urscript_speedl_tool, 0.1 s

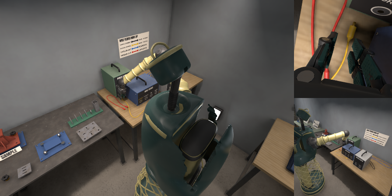R -275 1040 1262, -17 97 18, 72 0 69, 34. Base. Camera 1124, 1 64 77, 100 -1 0

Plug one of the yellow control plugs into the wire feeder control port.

speedl(in_tool([0.001, 0.017, -0.013, 0.00, 0.00, 0.00]), a=5)
rq_move(178)
set_base([0.000, 0.000, 0.00])
